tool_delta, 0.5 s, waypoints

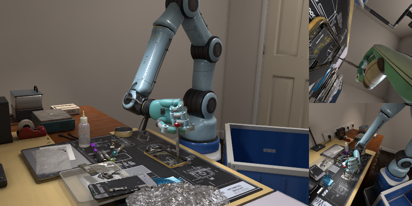R 73 255 810, 6 10 -99, 100 -3 6, 0, tips 21 45 127, 23 65 129, 8 53 75, -12 51 66, -26 49 60. Camera 361, 0 21 98, 100 -2 0

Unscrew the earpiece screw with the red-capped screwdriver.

R501502500465501497500t500504498i501496498m500499501r500500500l501499501
